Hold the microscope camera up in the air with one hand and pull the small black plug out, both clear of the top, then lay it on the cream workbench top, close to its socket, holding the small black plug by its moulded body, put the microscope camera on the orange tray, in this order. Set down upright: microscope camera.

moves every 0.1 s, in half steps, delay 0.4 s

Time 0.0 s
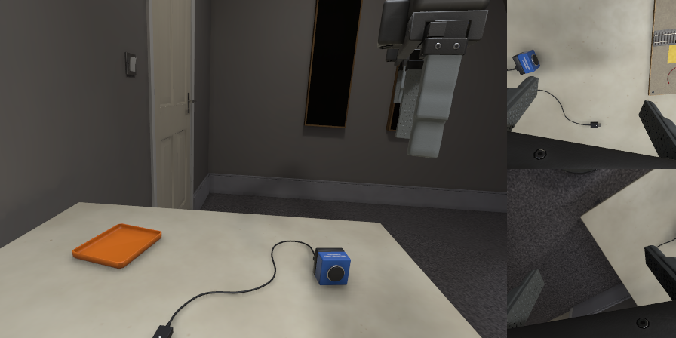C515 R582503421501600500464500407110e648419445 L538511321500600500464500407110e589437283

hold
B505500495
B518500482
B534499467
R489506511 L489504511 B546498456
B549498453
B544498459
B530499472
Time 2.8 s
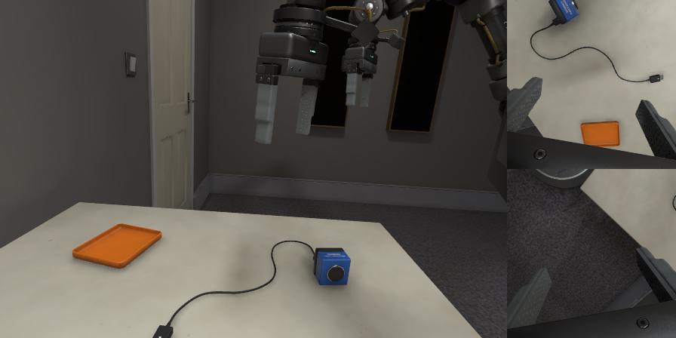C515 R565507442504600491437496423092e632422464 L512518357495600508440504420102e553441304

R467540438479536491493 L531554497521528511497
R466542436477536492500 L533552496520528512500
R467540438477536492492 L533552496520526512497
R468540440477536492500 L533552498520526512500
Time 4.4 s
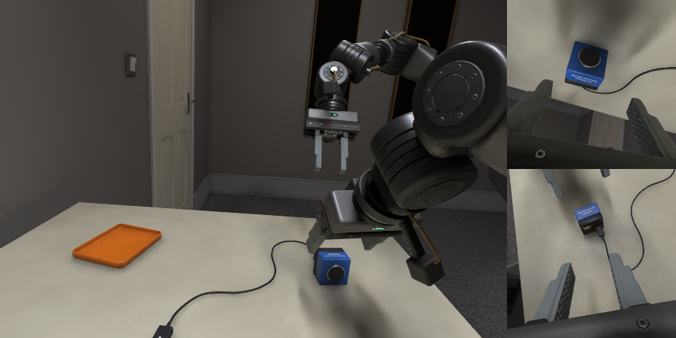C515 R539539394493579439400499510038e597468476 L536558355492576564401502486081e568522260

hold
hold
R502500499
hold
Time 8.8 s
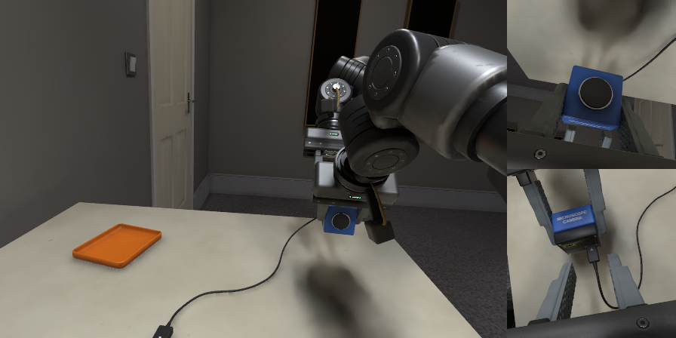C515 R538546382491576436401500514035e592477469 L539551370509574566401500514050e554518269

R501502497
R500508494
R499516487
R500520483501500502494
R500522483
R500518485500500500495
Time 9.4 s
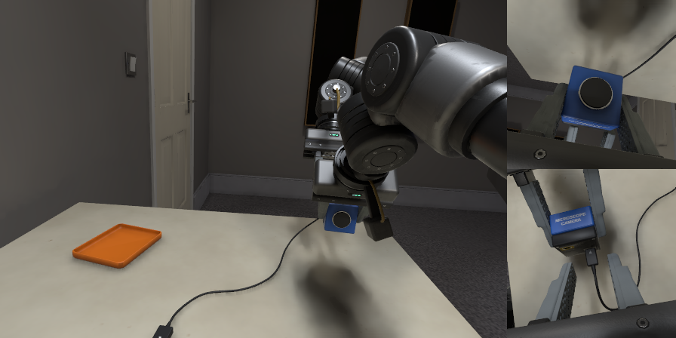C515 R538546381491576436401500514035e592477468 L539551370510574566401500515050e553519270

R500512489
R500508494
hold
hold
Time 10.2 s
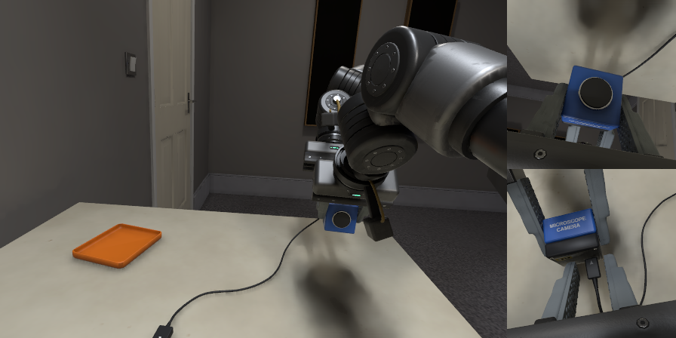C515 R537552377491576436401500514028e590481464 L539551370510574566401500515050e553519270

hold
hold
hold
hold
hold
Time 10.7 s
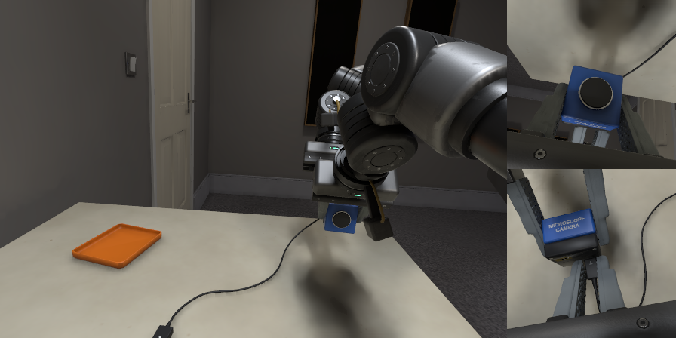C515 R537552377491576436401500514013e590481464 L539551370510574566401500515050e553519270

R501500504
R502500506
R503500512
R504500520
R505500535
R506500547
R506500543
R506498526 L500498500
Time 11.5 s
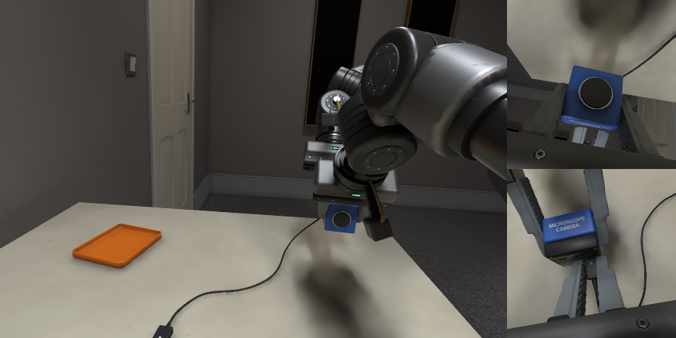C515 R537552377491576436401500514013e590482465 L540551371510574567401500515050e553519270

R503500512
hold
hold
hold
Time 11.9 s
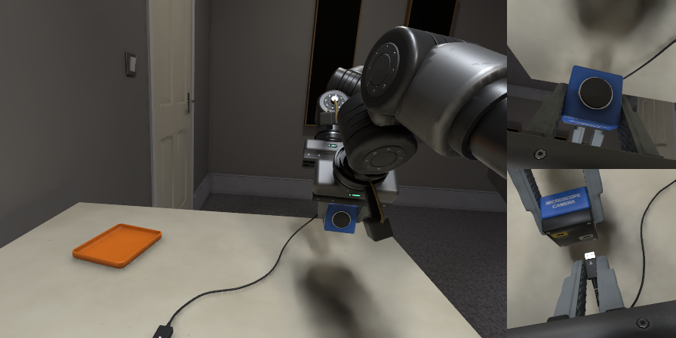C515 R538552384490576436401500514013e592481471 L539551370510574566401500515050e553519270

hold
hold
hold
R500512500
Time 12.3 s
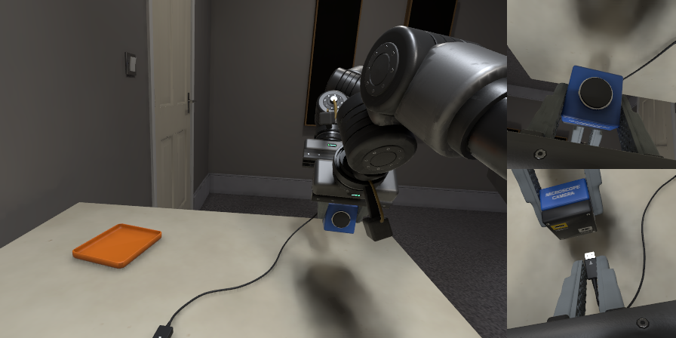C515 R539552386491576436401500514013e592481472 L539551370510574566401500515050e553519270

R498526501
R494554502
R493574503
R495590504
R496588501
R499572503503500501500
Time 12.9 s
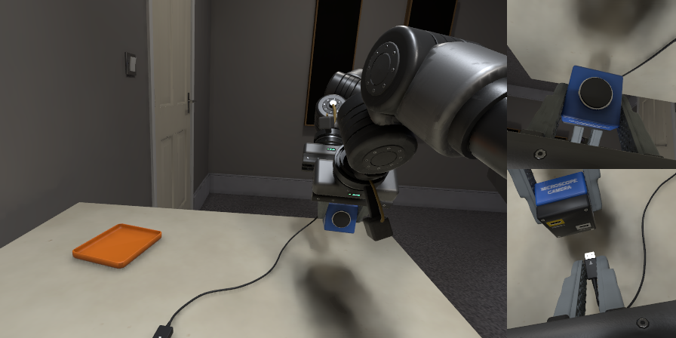C515 R538555386491576436401500514013e592482472 L539551370510574566401500515050e553519270

R498550501
R500526500
R502514499
hold
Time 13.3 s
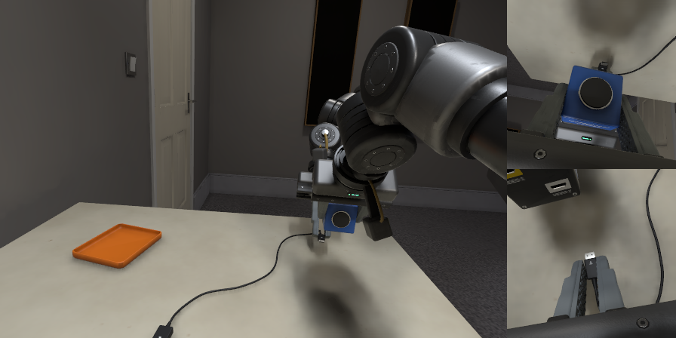C515 R537572386491576436401500514013e590493470 L539551370510574566401500515050e553519270

hold
hold
R500500500500500500523
hold
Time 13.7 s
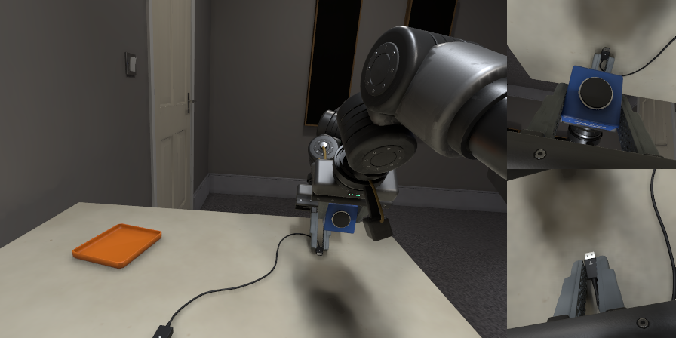C515 R537577386491577437401499514013e589498469 L539551370510574566401500515050e553519270

R501500502
hold
hold
hold
hold
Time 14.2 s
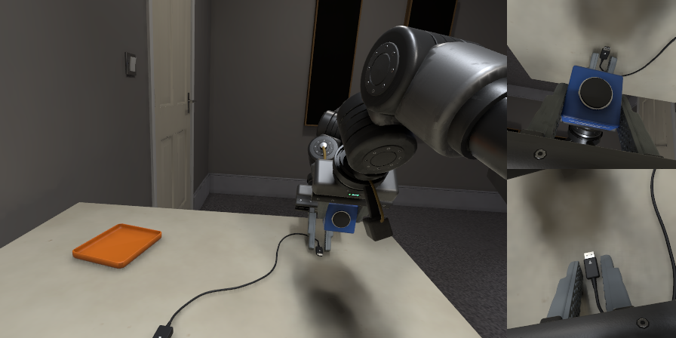C515 R537577386491577437401499514028e589498469 L539551370510574566401500515050e553519270

hold
R501488504 L486500503500496500500e498494501
R501474508 L466500507500490500500e493494505
R503450518 L435500510500480500500e485494512
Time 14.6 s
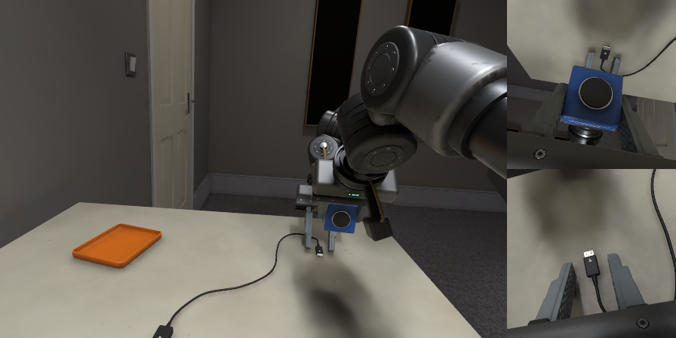C515 R537577386491577437401500514036e589498469 L539551370510574566401500515050e553519270

R506432526 L410502512500472500500e478502521
R509414533 L392502514500468500500e472502528
R514406535 L385504515500466500500e467508536
R517404538 L382502516500464500500e467504536
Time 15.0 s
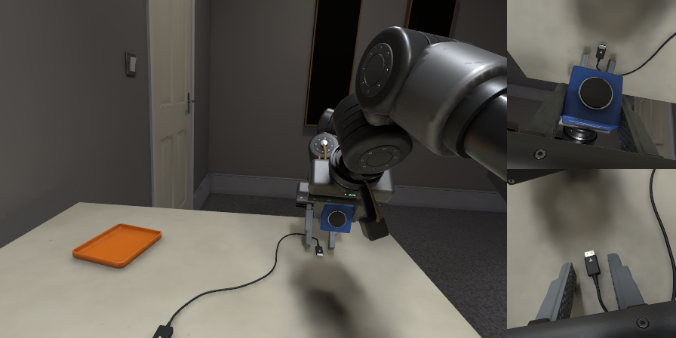C515 R537575387490577437401499514036e589496470 L536551371508574567401500512050e552518271

R518408536 L382502516500464500500e465504542
R515428528 L382500516499464503500e467500541
R512454519 L381502514499464503500e463500549
R506478510 L380502512499464503500
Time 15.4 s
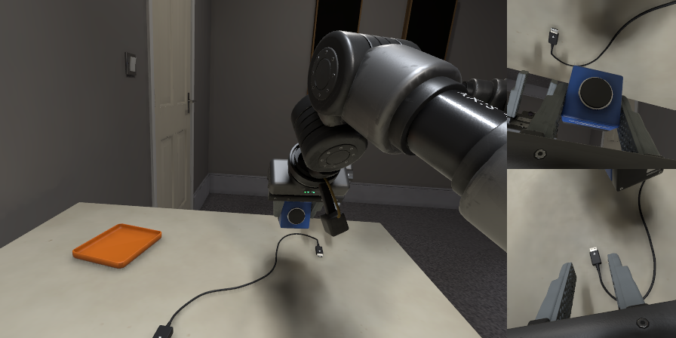C515 R539560393490577437401499514036e592485477 L517552374496574567400501493050e547519276

L381504514500464500500
L381502514500464500500
L383502514501464502500
L382502512499464503500
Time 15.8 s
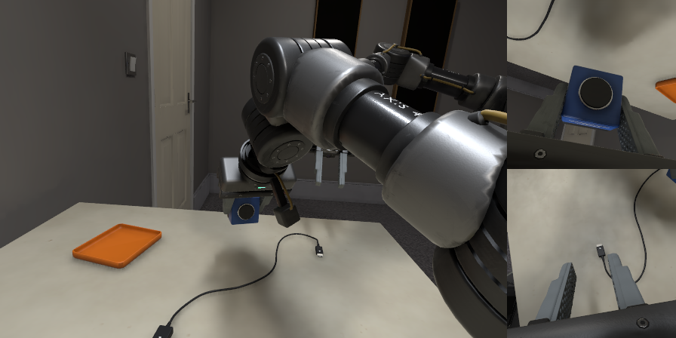C515 R542546398490577437401499514036e597475483 L494552377480574564405501470050e540519285

L383502514499464503500
L385502513500464500500
L387508512500464500500
L399524510499468503500
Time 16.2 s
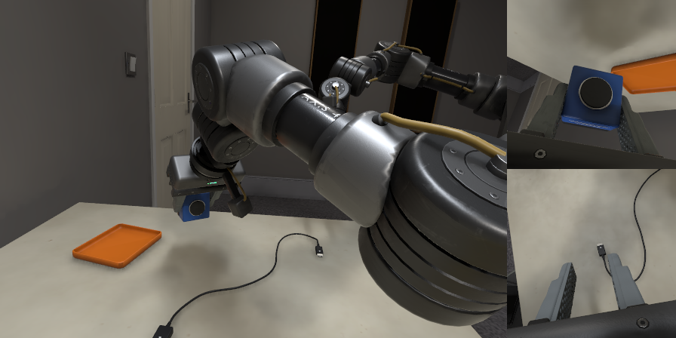C515 R542545399491577437401500514036e597474483 L471553379467574558414501449050e533520297

L416544509499472503500
L446566506
L475578503501492502500
L496568500
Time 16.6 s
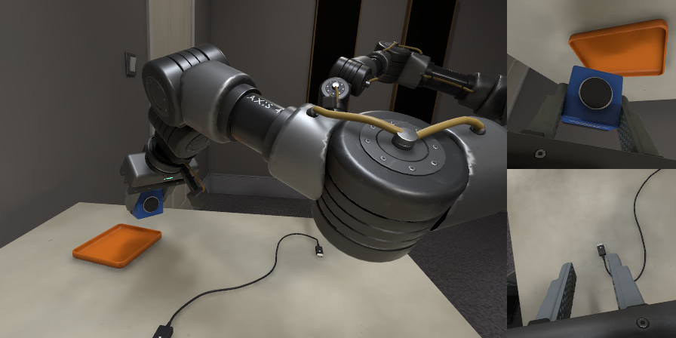C515 R542545399491577437401500514036e597474483 L448554382454575548429502430050e526519312

L502550499
L502524499
L503512501
hold
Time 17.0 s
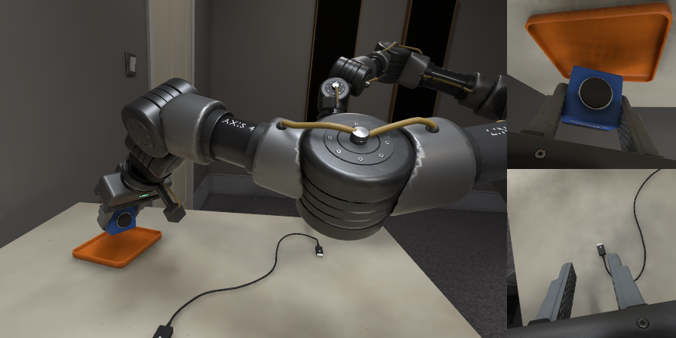C515 R542545399491577437401500514036e597474483 L436566383448575542438501422050e524521322

hold
hold
L500504500499500498524
hold
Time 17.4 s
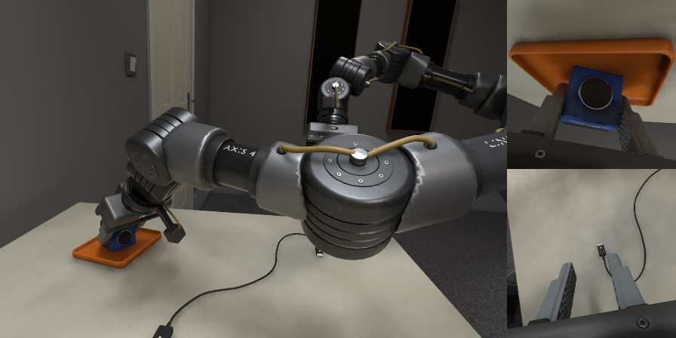C515 R542545399491577437401500514036e597474483 L436573383448574542438501421050e525525322

hold
hold
hold
hold
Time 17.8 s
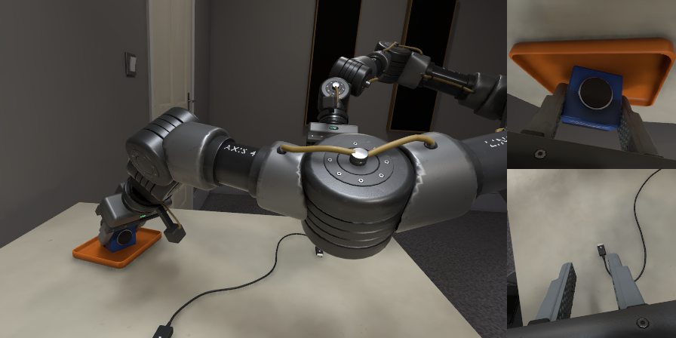C515 R542545399491577437401499514036e597474483 L436573383448574542438501421054e525525322

L502496499
L504488499
L507476495
L512450491
L518428485
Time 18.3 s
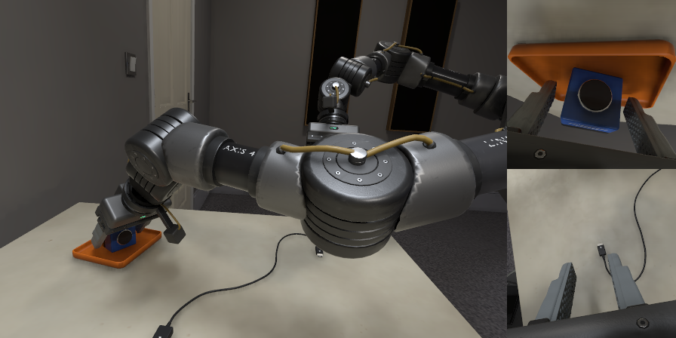C515 R542545399491577437401500514036e597474483 L436573383448575542438501422074e525525322

L522410481
L527408481
L521424483500500500500
L515448490
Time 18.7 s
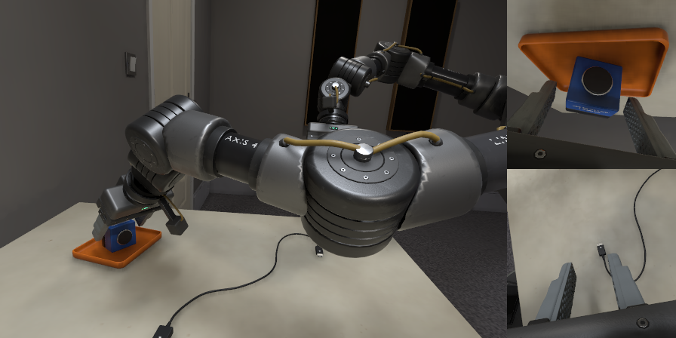C515 R542545399491577437401500514036e597474483 L438567382448574542438501421074e525524320

L507474495
hold
hold
hold
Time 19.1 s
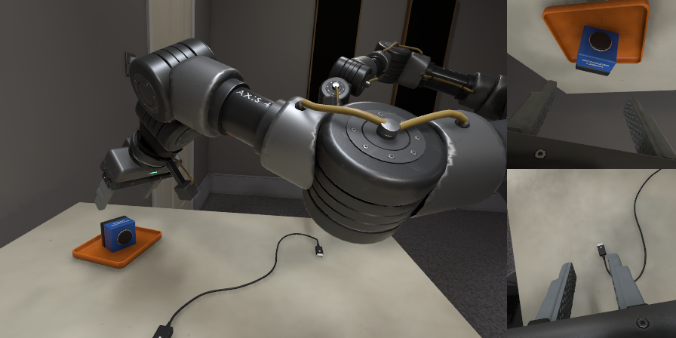C515 R542545399491577437401500514036e597474483 L442551378448574542438501421074e525518315

hold
hold
hold
hold
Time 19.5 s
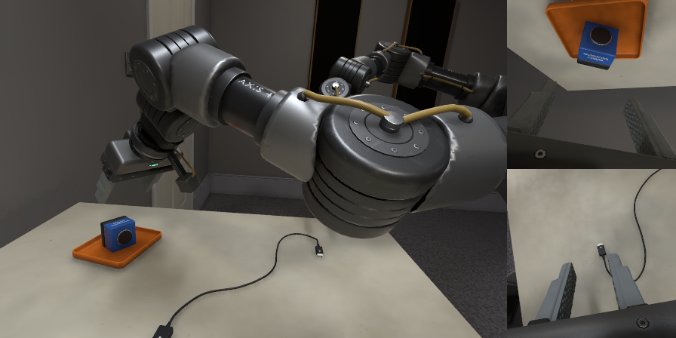C515 R542545399491577437401500514036e597474483 L443549378448574542438501421074e525516314

hold
hold
hold
hold
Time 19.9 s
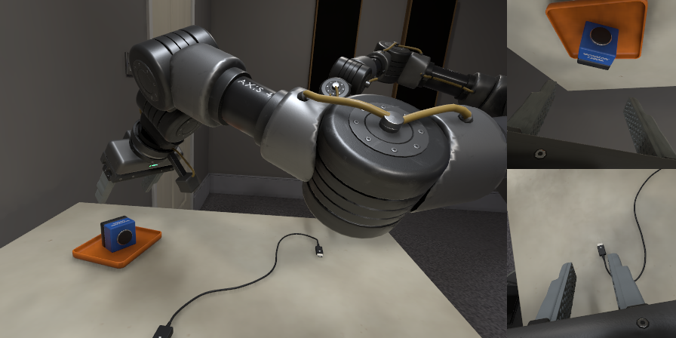C515 R542545399491577437401500514036e597474483 L443549378448574542438501421074e525516314

hold
hold
hold
hold
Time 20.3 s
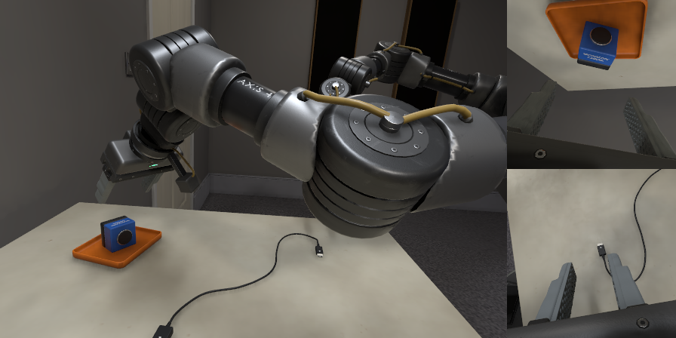C515 R542545399491577437401500514036e597474483 L443549378448574542438501421074e525516314

done
